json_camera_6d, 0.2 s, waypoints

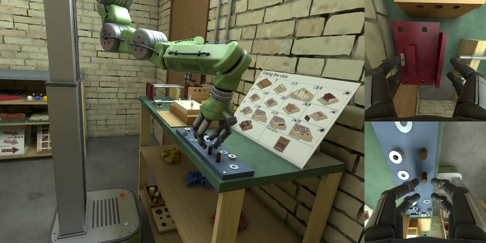R 81 59 684, -17 84 52, -93 3 -37, 23, tips 18 -20 146, 18 20 147, -18 20 147, -18 -20 147. L 90 -277 1541, -8 95 29, -93 3 -37, 102, tips 18 59 147, 18 -59 147, -18 -59 147, -18 58 146. Base. Camera 1153, 8 -95 -29
{"right": {"position": [0.081, 0.059, 0.684], "rotation": [0.323, 0.545, -0.774, -0.930, 0.032, -0.366], "gripper": 0.023, "thumb": [0.018, -0.020, 0.146], "index": [0.018, 0.020, 0.147], "middle": [-0.018, 0.020, 0.147], "ring": [-0.018, -0.020, 0.147]}, "left": {"position": [0.090, -0.277, 1.541], "rotation": [0.360, 0.297, -0.884, -0.929, 0.034, -0.368], "gripper": 0.102, "thumb": [0.018, 0.059, 0.147], "index": [0.018, -0.059, 0.147], "middle": [-0.018, -0.059, 0.147], "ring": [-0.018, 0.058, 0.146]}, "base": [0.000, 0.000, 0.000]}

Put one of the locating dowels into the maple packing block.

{"right": {"position": [0.081, 0.065, 0.686], "rotation": [0.325, 0.533, -0.781, -0.930, 0.029, -0.367], "gripper": 0.024, "thumb": [0.018, -0.020, 0.146], "index": [0.018, 0.020, 0.147], "middle": [-0.018, 0.020, 0.147], "ring": [-0.018, -0.020, 0.147]}, "left": {"position": [0.089, -0.277, 1.542], "rotation": [0.374, 0.301, -0.877, -0.924, 0.040, -0.381], "gripper": 0.102, "thumb": [0.018, 0.059, 0.147], "index": [0.018, -0.059, 0.146], "middle": [-0.018, -0.059, 0.146], "ring": [-0.018, 0.059, 0.146]}, "base": [-0.001, -0.001, 0.001]}
